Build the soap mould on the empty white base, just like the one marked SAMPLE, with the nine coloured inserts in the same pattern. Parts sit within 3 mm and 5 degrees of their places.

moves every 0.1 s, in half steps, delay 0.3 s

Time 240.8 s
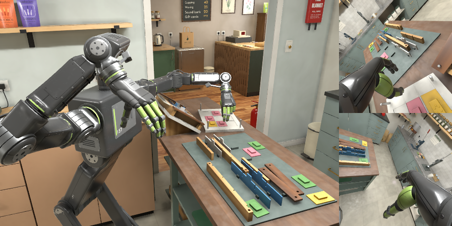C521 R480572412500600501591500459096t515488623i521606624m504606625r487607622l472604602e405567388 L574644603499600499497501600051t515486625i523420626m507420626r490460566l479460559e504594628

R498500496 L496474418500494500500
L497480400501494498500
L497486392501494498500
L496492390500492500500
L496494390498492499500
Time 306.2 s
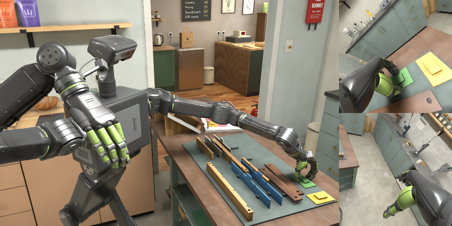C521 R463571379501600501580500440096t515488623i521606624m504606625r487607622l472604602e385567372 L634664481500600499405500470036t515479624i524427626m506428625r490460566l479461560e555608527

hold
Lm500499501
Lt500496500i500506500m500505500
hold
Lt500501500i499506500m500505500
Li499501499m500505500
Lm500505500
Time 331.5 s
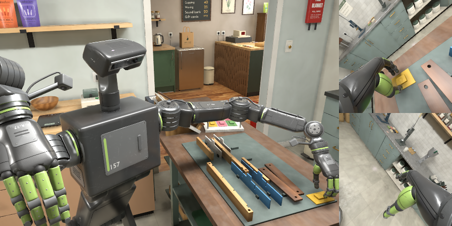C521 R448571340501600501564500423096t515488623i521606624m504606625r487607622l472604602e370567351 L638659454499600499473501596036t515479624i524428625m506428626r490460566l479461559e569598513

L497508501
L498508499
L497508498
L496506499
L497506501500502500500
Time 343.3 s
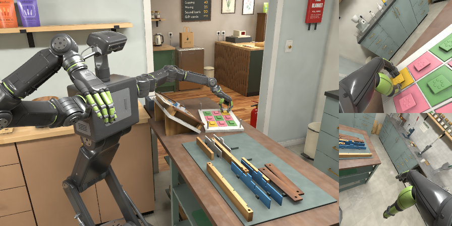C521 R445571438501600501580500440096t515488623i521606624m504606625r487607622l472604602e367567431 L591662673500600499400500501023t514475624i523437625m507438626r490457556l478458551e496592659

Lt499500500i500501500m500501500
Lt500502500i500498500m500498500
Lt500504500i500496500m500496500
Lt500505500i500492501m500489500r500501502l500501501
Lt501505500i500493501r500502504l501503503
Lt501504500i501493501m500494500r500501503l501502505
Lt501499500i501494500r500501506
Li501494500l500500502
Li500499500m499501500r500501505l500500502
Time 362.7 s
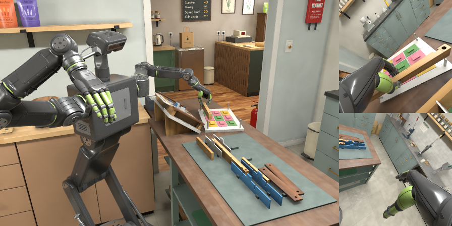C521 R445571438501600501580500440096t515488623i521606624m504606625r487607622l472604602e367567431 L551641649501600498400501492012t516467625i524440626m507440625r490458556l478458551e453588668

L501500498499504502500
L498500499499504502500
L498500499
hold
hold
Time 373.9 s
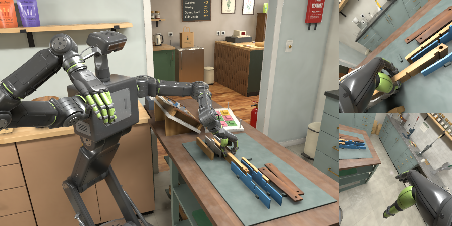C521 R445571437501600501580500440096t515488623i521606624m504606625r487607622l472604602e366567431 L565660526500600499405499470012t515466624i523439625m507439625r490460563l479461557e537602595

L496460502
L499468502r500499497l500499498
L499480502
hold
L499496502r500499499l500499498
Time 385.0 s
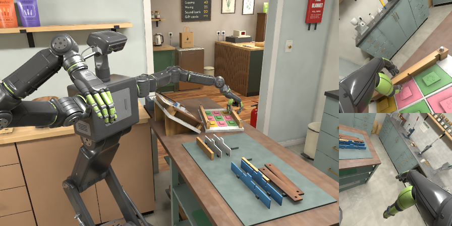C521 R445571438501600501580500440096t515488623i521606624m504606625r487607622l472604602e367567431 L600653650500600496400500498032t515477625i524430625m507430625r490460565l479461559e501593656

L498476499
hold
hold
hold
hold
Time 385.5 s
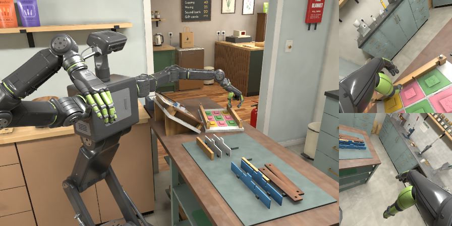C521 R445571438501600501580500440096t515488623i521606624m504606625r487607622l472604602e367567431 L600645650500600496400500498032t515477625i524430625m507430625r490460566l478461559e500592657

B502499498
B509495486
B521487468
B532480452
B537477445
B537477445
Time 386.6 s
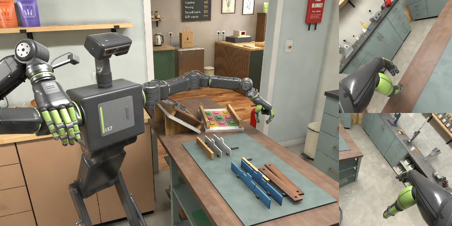C521 R427572408501600502564501424096t515488623i521606624m504606625r487607622l472604602e349567421 L626645580499600498402499520032t515477625i524430625m507430625r490460566l478461559e529592612

hold
hold
hold
hold
hold
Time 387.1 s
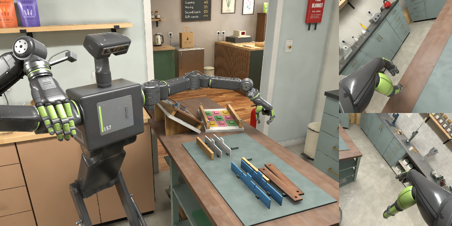C521 R427571412501600500565500424096t515488623i521606624m504606625r487607622l472604602e349567422 L625645584499600496402500520032t515477625i524430625m507430625r490460566l478461559e529592612

hold
hold
L496488492500502500500t500506500i500493501m500493501
L493478478502506501500
L485472450502512504500t500505500
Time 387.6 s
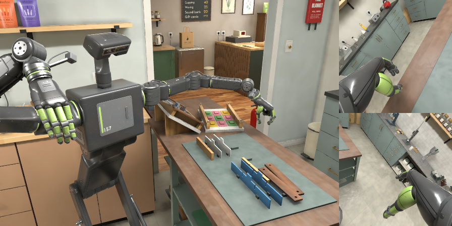C521 R427571411501600500564500424096t515488623i521606624m504606625r487607622l472604602e349567421 L625645583499600496402500520032t515477625i524430625m507430625r490460566l478461559e529592612

L480474425503520507500
L475480407503526507500
L473488400502528508500
L472492397503528509500
L473494396504528508500
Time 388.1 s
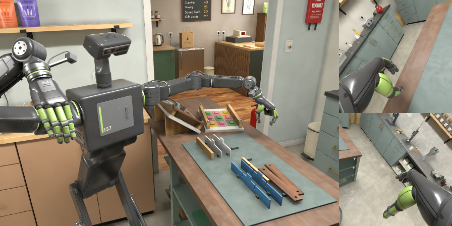C521 R427571410501600501564500424096t515488623i521606624m504606625r487607622l472604602e349567421 L621639568495600499406495534045t515483625i524423626m507423626r490460566l478461559e532592609

L471496395506528506500
L470496396504528508500
L470496396504528508500
L470498396506528506500
Re500500500 L470498396506528506500e531496434
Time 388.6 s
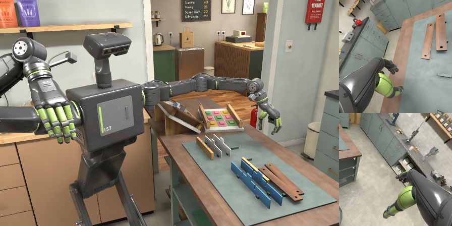C521 R427571410501600501564500424096t515488623i521606624m504606625r487607622l472604602e349567421 L614638540488599506419487558045t515483625i524423626m507423626r490460566l478461559e541593597

L472496397506528506500e529492428
L472496397507526504500
L469498398508528506500
L469502398508528506500
L470504396508528503500
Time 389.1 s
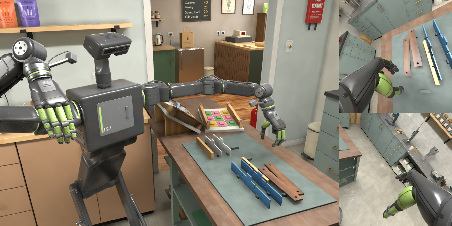C521 R427571410501600501564500424096t515488623i521606624m504606625r487607622l472604602e349567421 L606638511485598515438478576045t515483625i524423626m507423626r490460566l478461559e549592579

L469508398508528503500
L470514401508526503500
L471526409506524502500
L475534426504520501500
L484534456503512499500
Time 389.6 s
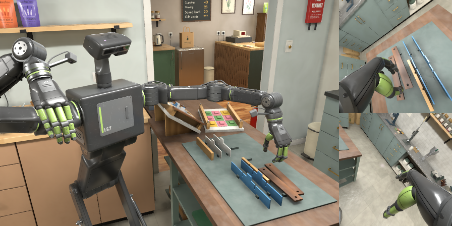C521 R427571410501600501564500424096t515488623i521606624m504606625r487607622l472604602e349567421 L599641483486595527461469587045t515483625i524423626m507423626r490460566l478461559e553593552

L493528481502506501500e494504470
L499514497e497500483
hold
L498498503498500499500
hold
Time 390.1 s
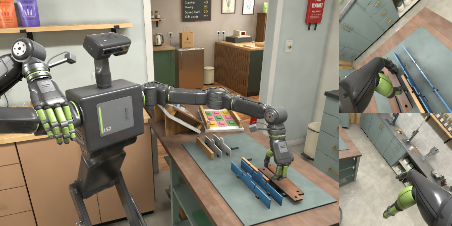C521 R427571410501600501564500424096t515488623i521606624m504606625r487607622l472604602e348567421 L595649472488594532471466590045t515483625i524423626m507423626r490460566l478461559e551595539

hold
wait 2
L499498502
L501498503
hold
hold
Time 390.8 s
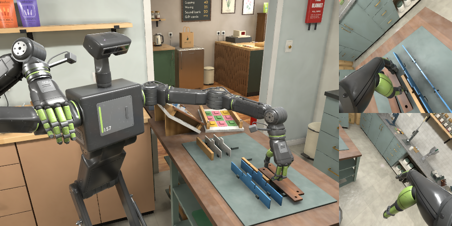C521 R427571410501600501564500424096t515488623i521606624m504606625r487607622l472604602e348567421 L595649472489594531471467590045t515483625i524423626m507423626r490460566l478461559e551595540

hold
L494510508
L493522514
L496530517502500501500
L496530514
L491520521
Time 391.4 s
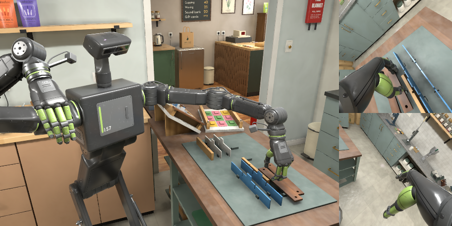C521 R427571410501600501564500424096t515488623i521606624m504606625r487607622l472604602e348567421 L595652473489594531471467590045t515483625i524423626m507423626r490460566l478461559e551597542

L488504533
L487498542
R498498503 L485498545
L485498545
L485498545
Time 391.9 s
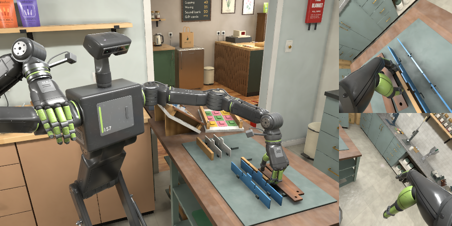C521 R427571410501600501564500424096t515488623i521606624m504606625r487607622l472604602e348567421 L593656479488594532471466590045t515483625i524423626m507423626r490460566l478461559e552599550

L486496543500500500500
L487496542
L488496536
L490494527
L493484514e499490512
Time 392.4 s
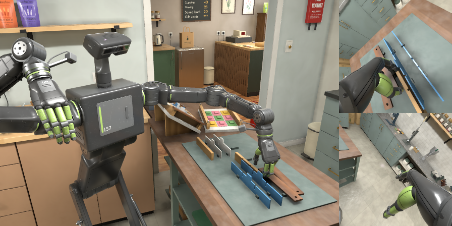C521 R427571410501600501564500424096t515488623i521606624m504606625r487607622l472604602e348567421 L589656491489594532471466590045t515483625i524423626m507423626r490460566l478461559e552599564

L498472503e499482504
L499464502e501486498
L498466503
L498478503
hold
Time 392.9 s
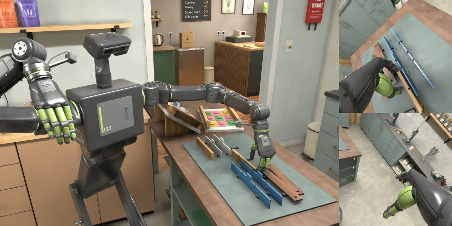C521 R427572410501600501564500424096t515488623i521606624m504606625r487607622l472604602e349567421 L588652495489594532471466590045t515483625i524423626m507423626r490460566l478461559e552596568

hold
hold
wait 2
L497498501
hold
hold
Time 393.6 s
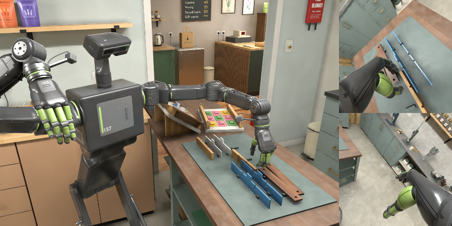C521 R427571410501600501564500424096t515488623i521606624m504606625r487607622l472604602e349567421 L588649496488594532471466590045t515483625i524423626m507423626r490460566l478461559e552595568

L498496503498494499500t500493500i500507500m500507500
L497492505497488498500m500511500
L495492511497480498500t500494500i500507500m500506500
L493492514494472498500t500495500i500506500m500505500
L493494517493468496500t500500499i500502499m500502499
L493496517493464496500t500494499i500505499m499505499r500500499
L491498518493464496500t500498500i500501500m500501500r500499500
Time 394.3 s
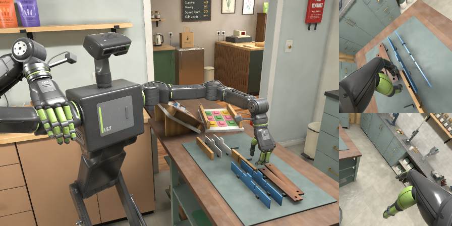C521 R427571410501600501564500424096t515488623i521606624m504606625r487607622l472604602e349567421 L587648497485595527458469585029t515476625i524432626m507432626r490460566l478461559e551595573

L491498518493464496500t500496499i500503499m500502499
L492496516494462494500t500500501i500499500m500499500
L491496518494462494500
L491498518494464494500
L491498518494464494500
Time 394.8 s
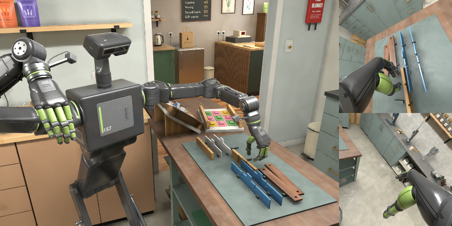C521 R427571410501600501564500424096t515488623i521606624m504606625r487607622l472604602e349567421 L585648501482597517432476570021t515471624i524436625m506436625r490459566l478461559e548595582

L491498518497464493500
L491496518497464493500
L490496515497464493500
L492498516498462492500
L491498518498462492500
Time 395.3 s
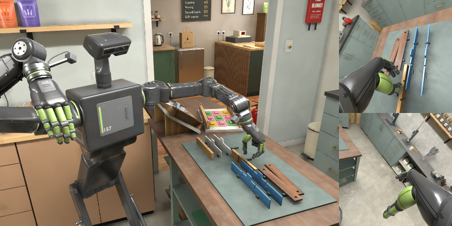C521 R427571410501600501564500424096t515488623i521606624m504606625r487607622l472604602e349567421 L583648505484599507411483543023t515472625i524434625m506434625r490459566l478461559e546595587

L489498517498464492500
L489498517500464493500e503496495
L490500515500464493500e506492492
L490500515500464493500e505496489
L490504515500464493500e506504484
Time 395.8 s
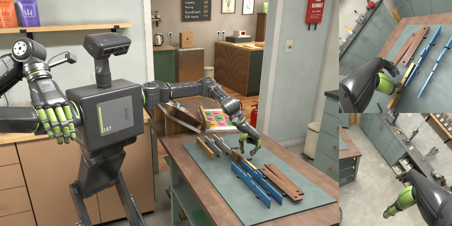C521 R427571410501600501564500424096t515488623i521606624m504606625r487607622l472604602e349567421 L581648509491600500401491509023t515472625i524434625m506434625r490459566l478461559e546595588

L488508514502464494500
L489512512503468492500
L493514510502478494500
L496516507501488498500
L497510505
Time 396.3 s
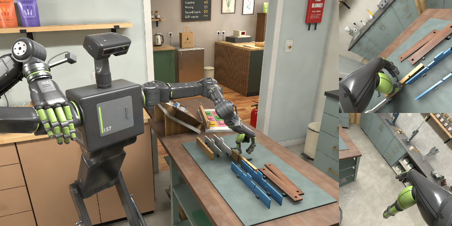C521 R427571410501600501564500424096t515488623i521606624m504606625r487607622l472604602e349567421 L579650513499600499404498473023t515472625i524434625m506434625r490459566l478461559e547595584

L498502503500498500500
L499498502
hold
hold
L499506502
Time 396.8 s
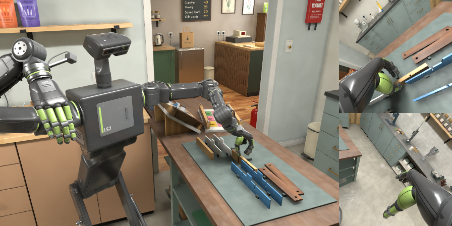C521 R427571410501600501564500424096t515488623i521606624m504606625r487607622l472604602e349567421 L579652514500600499406499467023t515472625i524434625m506434625r490459566l478461559e548596583

L499514502
L499524502
L499528502
L499524502
L499518502
L497508501
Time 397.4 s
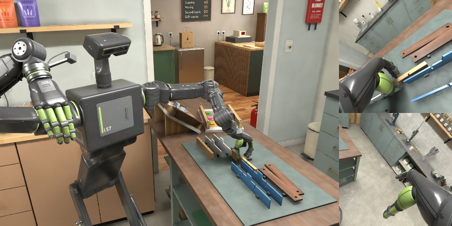C521 R427571410501600501564500424096t515488623i521606624m504606625r487607622l472604602e349567421 L579657514499600499406499467023t515472625i524434625m506434625r490459566l478461559e548598582

hold
hold
L499498502
Lt500493499i500504500m500505500
hold
Li500505500m500505500
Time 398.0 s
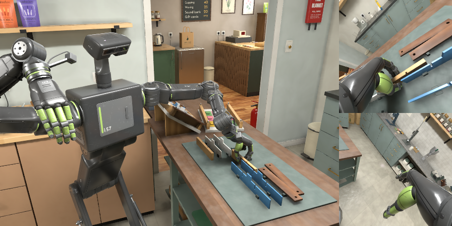C521 R427571410501600501564500424096t515488623i521606624m504606625r487607622l472604602e349567421 L579660514499600499406499467023t515472625i524434625m506434625r490459566l478461559e548598582

Lt500496500i500505500m500505500
Li500505500m500505500
Lt500502500i500505500m500501500
Lm500499500
Lt500490497i499503499m500504498r500500499l501500499
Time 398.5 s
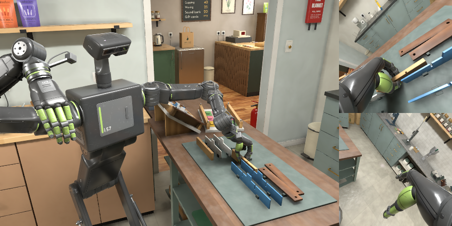C521 R427571410501600501564500424096t515488623i521606624m504606625r487607622l472604602e349567421 L579660514499600499406499467010t515466625i524441626m506441626r490459566l478461559e548598582

Lt502480494i498506497m499509496r500500497l501500497
Lt502475491i498509496m499511495
L497496501i498510496r500500497l501500497
L497486501t502479492i498511496m500511495r500500497
L498472499l500500498
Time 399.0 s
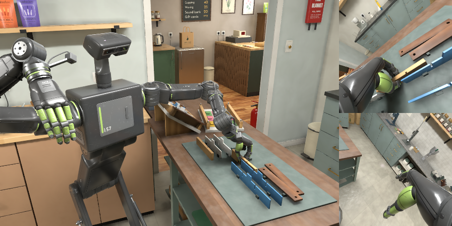C521 R427571410501600501564500424096t515488623i521606624m504606625r487607622l472604602e349567421 L579660514499600499406499467007t515464624i523442625m506442625r490459564l479460557e548598582

L500456500r500500497l500500498
L499440502
L499430502r500499497l500499498
L497428501
L497442501
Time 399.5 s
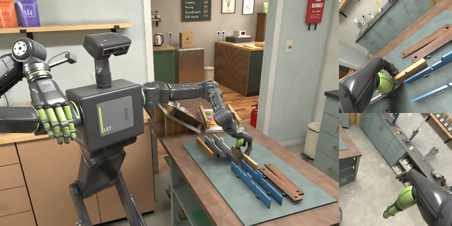C521 R427571410501600501564500424096t515488623i521606624m504606625r487607622l472604602e349567421 L579652514500600499406499467007t515464624i523442625m507442625r490460560l479460554e548596583

L499462502r500499498l500499498
L499482502
hold
Lr499499499
hold
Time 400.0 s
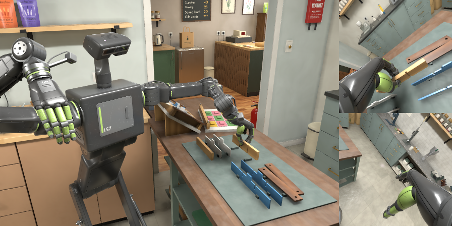C521 R427571410501600501564500424096t515488623i521606624m504606625r487607622l472604602e349567421 L579639514500600499406499467006t515464624i523442625m507442625r490458556l478459551e548594583

hold
L497496501 B500500504
B500500514
B500500529
B500499544
B500499556
B500500564
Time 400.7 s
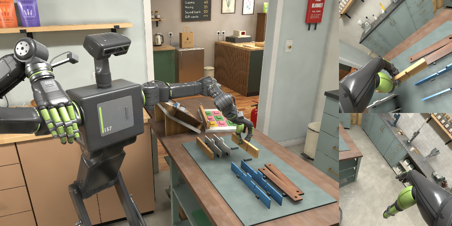C521 R432572410501600501568500426096t515488623i521606624m504606625r487607622l472604602e353567418 L579639521500600499407499463006t515464624i523442625m507442625r490457556l478459551e545594588

L499498502 B500500569
B500499570
B500499566
B500499559
B500500549
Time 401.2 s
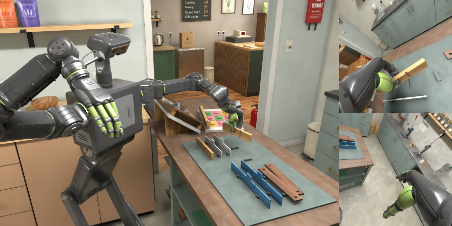C521 R460571415501600501584500445096t515488623i521606624m504606625r487607622l472604602e382567404 L576639558500600499419499442006t515464624i523442625m507442625r490457556l478459551e527594615

B500500536
B500500521
hold
hold
hold
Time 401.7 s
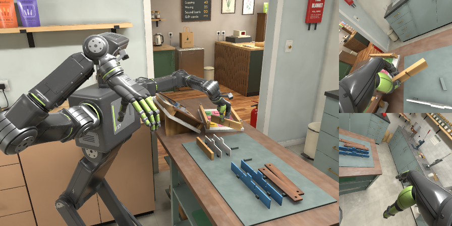C521 R478571422500600501591500459096t515488623i521606624m504606625r487607622l472604602e402567398 L569639583500600499430499429006t515464624i523442625m507442625r490457556l478459551e511594631

hold
hold
L503488509500498500500
L510478521500494500500
L525474545500486500500
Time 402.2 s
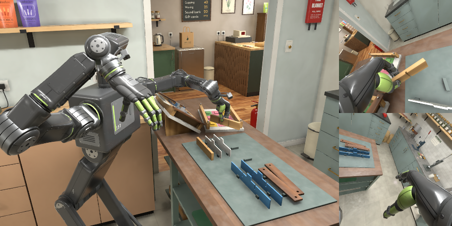C521 R477571422501600501591500459096t515488623i521606624m504606625r487607622l472604602e402567398 L569639582500600499430499429006t515464624i523442625m507442625r490457556l478459551e511594631

L538476569499480497500
L541482587499476497500
L537486599499474497500
L531490605499474497500
L526494606501474498500
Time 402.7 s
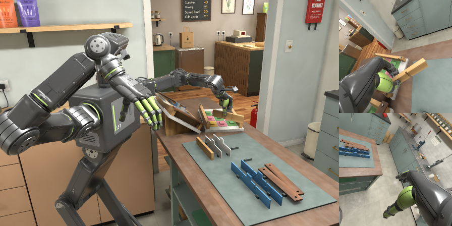C521 R477571422501600501591500459096t515488623i521606624m504606625r487607622l472604602e402567398 L578634599501600499443499418006t515464624i523442625m507442625r490457556l478459551e508593633

L519496606502474497500
L513496607502474497500m499512494
L505496609501476498500
L497498609501476498500
L490498609502478497500
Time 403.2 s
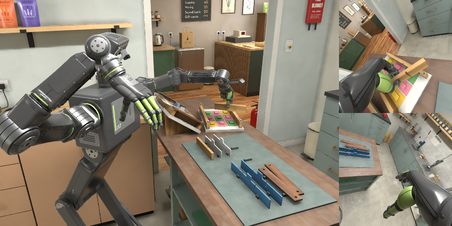C521 R477571422501600501591500459096t515488623i521606624m504606625r487607622l472604602e402567398 L584633629503600499464500407006t515464624i523442625m507443625r490457556l478459551e504593636

L484496607502478497500
L478498605502478497500
L475502603501478498500
L468508603501478498500
L464514598501480498500
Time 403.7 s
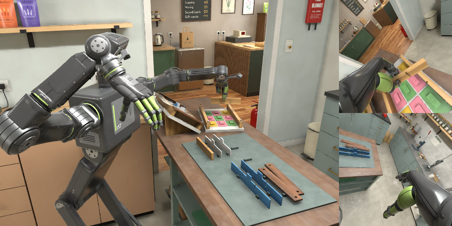C521 R477571422501600501591500459096t515488623i521606624m504606625r487607622l472604602e402567398 L582633656504600500483501401006t515464624i523442625m507443625r490457556l478459551e499593640

L463524588501482498500
L466534573501486498500
L477534545503490499500
L490526519
L496514502
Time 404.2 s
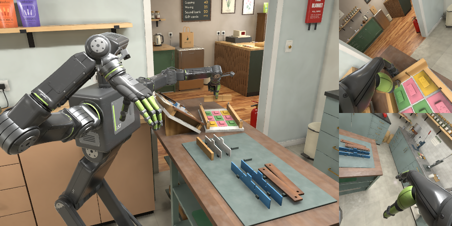C521 R477571423501600501591500459096t515488623i521606624m504606625r487607622l472604602e402567398 L573640682505600501501501400006t515464624i523442625m507443625r490457556l478459551e495593642

L497502498501500498500
hold
hold
hold
hold
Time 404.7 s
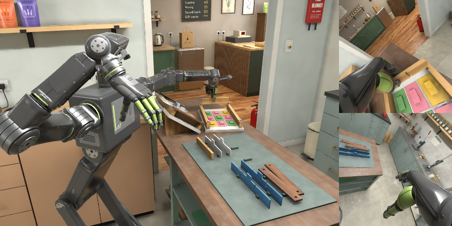C521 R477571422501600501591500459096t515488623i521606624m504606625r487607622l472604602e402567398 L572644684505600502503502400006t515464624i523442625m507443625r490457556l478459551e494594643

L498496499
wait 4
L498498499
L498502499498500499500
L497506501
L497506501499500497500
L497506501
L497506501
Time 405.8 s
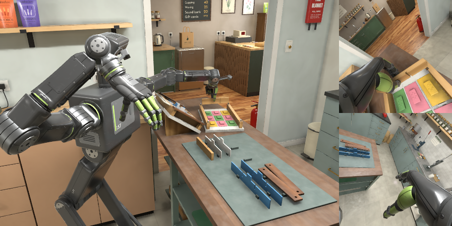C521 R477571422501600501591500459096t515488623i521606624m504606625r487607622l472604602e402567398 L572645685506600501503501400006t515464624i523442625m507443625r490457556l478459551e494594643

L498506499
L497506498
L497504498
L496500499
L496498499
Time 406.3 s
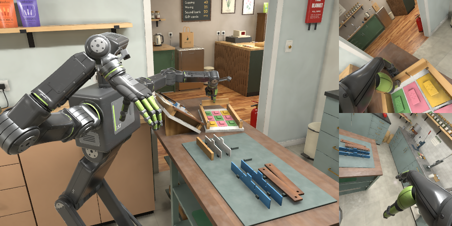C521 R477571422501600501591500459096t515488623i521606624m504606625r487607622l472604602e402567398 L572648685507600501503501400006t515464624i523442625m507443625r490457556l478459551e494594643

L494498498
L497500498499500502500
L498502499499500504500
L501504498501500506500
L501504498500500507500
